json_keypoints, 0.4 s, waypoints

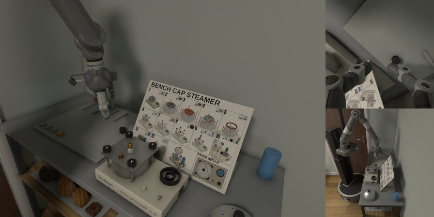R 493 185 963, 12 -3 -99, 33 94 1, 29, tips 0 -27 175, 30 123 159, 0 25 178, -30 123 159. Base. Camera 282 -511 1342, 51 73 -45, 84 -54 7
{"arm": {"points": [478.6, 188.5, 1082.2, 485.4, 161.3, 962.9, 501.6, 207.7, 963.4], "thumb": [0.0, -27.4, 175.5], "index": [30.3, 122.7, 158.9], "middle": [0.0, 25.1, 178.2], "ring": [-30.3, 122.8, 158.7]}, "base": [0.0, 0.0, 0.000]}

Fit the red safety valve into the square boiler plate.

{"arm": {"points": [476.2, 281.0, 1069.7, 497.6, 262.6, 950.4, 489.2, 311.5, 951.7], "thumb": [0.0, -27.9, 175.6], "index": [30.3, 125.4, 156.0], "middle": [0.0, 25.5, 177.7], "ring": [-30.3, 125.2, 157.0]}}
